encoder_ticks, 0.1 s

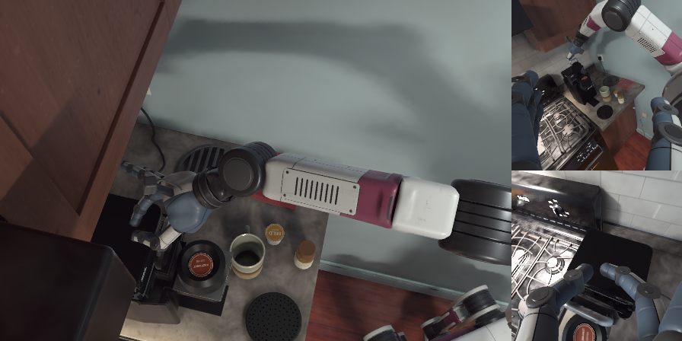R joints 145 -3 -42 82 73 -36 27, 690 -475 413, 77 -13 -62, -17 -99 0, 7, tips 0 -13 145, 23 102 130, 0 12 147, -23 102 130. L joints 133 79 108 135 142 41 -110, 280 111 571, 30 -94 -18, -91 -22 -36, 126, tips 0 76 145, 23 -74 147, 0 -74 147, -23 -74 147. Torso joints 282. Camera 636 -131 1272, -17 -39 -90, -93 37 2
3697,2012,1570,2980,2880,1634,2359,7,0,-13,145,23,102,130,0,12,147,-23,102,130,3556,2943,3277,3579,3666,2516,795,126,0,76,145,23,-74,147,0,-74,147,-23,-74,147,282

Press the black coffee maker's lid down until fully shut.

3727,2000,1592,3041,2902,1660,2316,7,0,-14,146,23,102,129,0,12,147,-23,102,129,3556,2944,3277,3579,3667,2517,795,126,0,76,145,23,-74,147,0,-74,147,-23,-74,147,282
